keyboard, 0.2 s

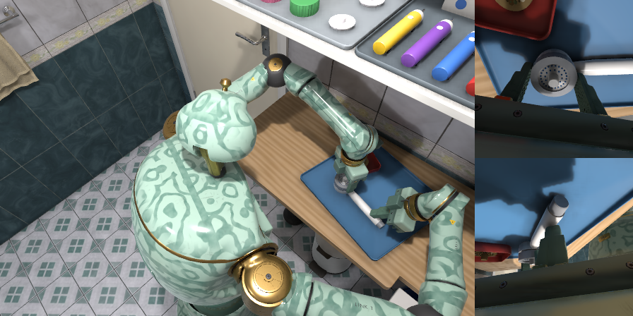R 302 888 399, -51 81 28, -47 1 -88, 0. L 238 887 517, -1 100 0, 24 1 -97, 61. Base. Camera 931, -9 81 58, 99 11 0

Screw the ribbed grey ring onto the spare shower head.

L> e22 x11
